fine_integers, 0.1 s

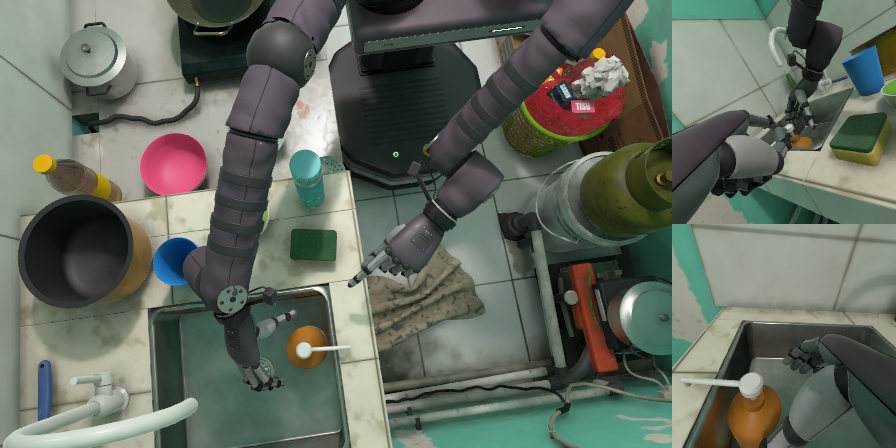R 784 -453 155, 17 49 -86, 95 -32 0, 114, tips 15 -24 137, 21 109 141, 4 109 141, -13 110 136, -28 111 118. L 646 -247 191, 21 -44 -87, -63 62 -47, 0, tips 34 -88 106, 30 -118 140, 6 -32 67, -9 -29 61, -21 -30 56. Camera 738 -339 1067, -20 2 -98, 14 99 -1
78417,-45331,15478,-22377,-16131,-6285,11420,1514,-2439,13741,2103,10924,14062,397,10949,14054,-1252,11002,13593,-2805,11110,11813,64627,-24693,19066,-10966,27997,-7882,0,3439,-8817,10575,2961,-11765,14042,566,-3161,6722,-888,-2948,6076,-2139,-3041,5620

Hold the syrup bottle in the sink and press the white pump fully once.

78554,-44865,14558,-22425,-16156,-6220,11420,1511,-2436,13742,2106,10920,14064,394,10946,14055,-1255,10998,13595,-2808,11107,11815,64545,-24701,19112,-10958,27999,-7881,0,3439,-8811,10571,2977,-11774,14036,543,-3151,6718,-879,-2880,6139,-2137,-3044,5612
